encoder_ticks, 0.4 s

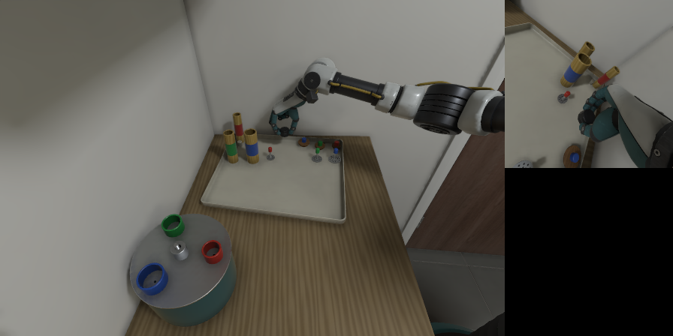R joints 38 63 53 61 -64 -16, 458 -736 833, -1 0 -100, 95 -31 -1, 25, tips 15 27 124, 23 66 125, 7 67 126, -10 41 57, -22 41 52. Torso joints 240. Base. Camera 595 -15 1325, -1 -75 -67, -99 9 -9
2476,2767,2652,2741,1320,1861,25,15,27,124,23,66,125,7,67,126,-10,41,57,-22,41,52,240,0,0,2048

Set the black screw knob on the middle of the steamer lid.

2572,2763,2737,2780,1159,1758,10,16,40,121,23,61,124,6,58,123,-11,42,56,-22,42,51,240,0,0,2048
